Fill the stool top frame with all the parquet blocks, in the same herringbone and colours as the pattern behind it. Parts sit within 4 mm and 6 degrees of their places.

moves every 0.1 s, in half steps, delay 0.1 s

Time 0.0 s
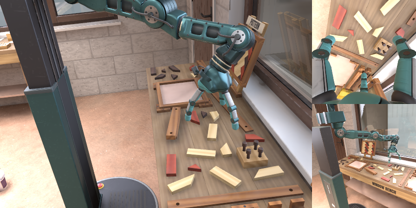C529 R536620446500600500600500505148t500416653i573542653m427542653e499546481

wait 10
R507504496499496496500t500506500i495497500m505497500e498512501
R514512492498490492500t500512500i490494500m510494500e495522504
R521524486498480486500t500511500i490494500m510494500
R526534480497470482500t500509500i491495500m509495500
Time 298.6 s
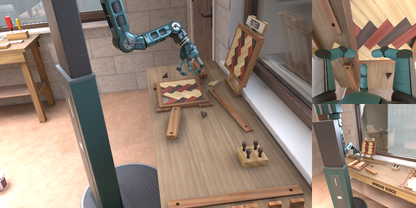C529 R534650597505600500411505546040t500471637i524514637m476514637e458592571

R597526512499454504500
R582534510499462504500t500499500
R563538509501470504500
R537540506501480502500
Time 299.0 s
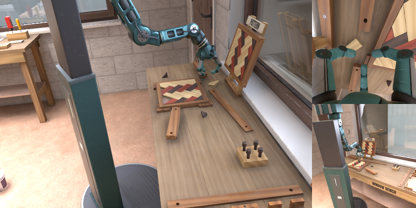C529 R554654599501600500401501515043t500470637i526515636m475515636e476586577

R518536503500488500500
R505526503
R502514501
R500506500
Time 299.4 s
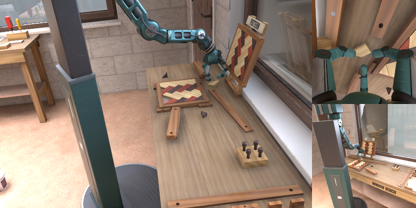C529 R560661600500600500400500505043t500470636i526515637m474515636e484583578

hold
hold
hold
hold
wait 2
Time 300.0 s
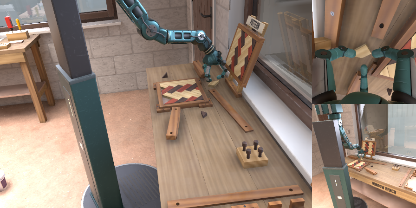C529 R560662600500600500400500505043t500470636i526515637m474515636e484583579

R501508502
R501516502
R499524502500498500500
R498528501
R500528500
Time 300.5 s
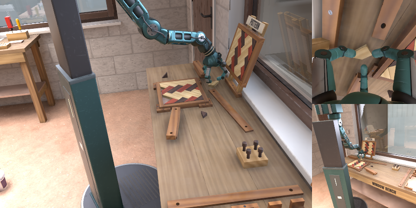C529 R560665600500600500400500505043t500470636i526515637m474515636e485582579

R502522499
R500514500
Rt500504500i497499500m502499500
R500502500t500506500i496497500m504498500
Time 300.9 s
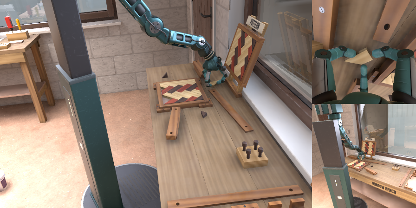C529 R560670600500600500400500504043t500470636i526515637m474515636e488580580

Rt500506500
Rt500504500i495497500m504498500
Rt500499500i495497500m500500499
hold
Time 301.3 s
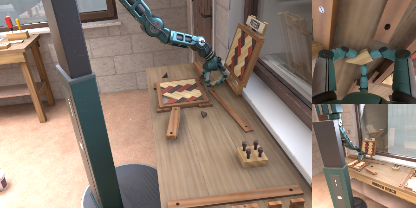C529 R560670600500600500400500504036t500474637i522513637m475514637e488580580

Rt500500499i499500500m502499499
Rt500503498i498499498m504497498
R500498500
R498494499m504498499
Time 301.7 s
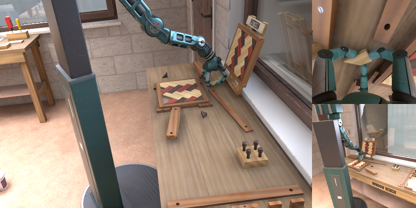C529 R560670600500600500400500504034t500473637i519511636m476514636e488580580

R493486498500502500500i499500500
R486474496500510500500
R476464490500520500500
R464452483500542500500
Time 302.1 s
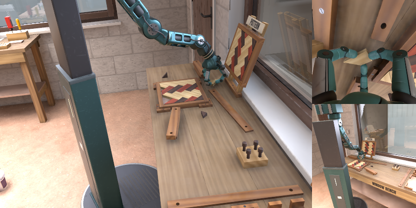C529 R558667600500600500400500507034t500473637i518510636m476514637e484582579

R454448477500564500500
R454454476500576500500
R458464476501580502500
R462472475499580502500m505497497
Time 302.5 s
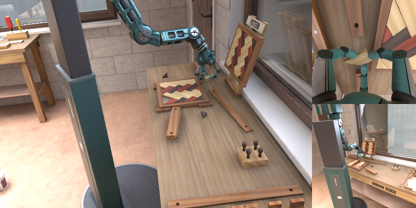C529 R550657596501600500411500545034t500473637i518510636m476514637e474587577

R465476479499580502500
R465482479498580501500
R465484479498580501500
R465484479501580502500
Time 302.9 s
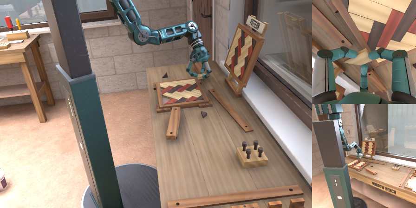C529 R542652591501600500450500587034t500473637i518510636m476514637e473587577

R467486478500580500500
R476490480505578495500
R483494482509576487500
R493498481516572477500
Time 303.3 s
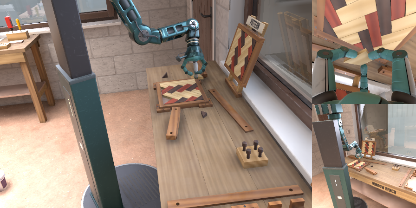C529 R535649586503600501505499600034t500473637i518510636m476514637e474587577

R501502483521566469500
R502502485525566470500
R500500485526568474500
R496498485528570480500
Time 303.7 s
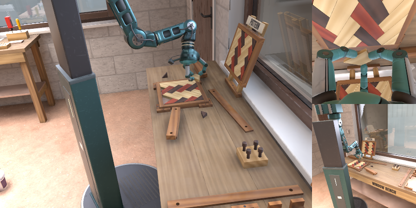C529 R535649583524597509550480584033t500473637i518510636m476514637e468590571

R491500484527572484500
R487500485528574488500
R485498483527574492500
R481498483529574498500
